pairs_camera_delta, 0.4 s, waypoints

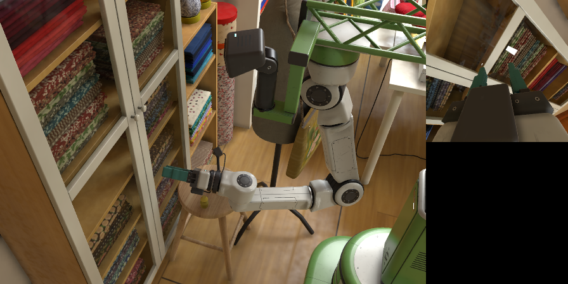R -132 86 1249, -98 -21 2, -3 1 -100, 50. Camera 1929, -1 -71 -71

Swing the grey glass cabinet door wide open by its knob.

position x=-39 y=-54 z=+37 rotation rx=-13.1 ry=+3.4 rz=+11.8
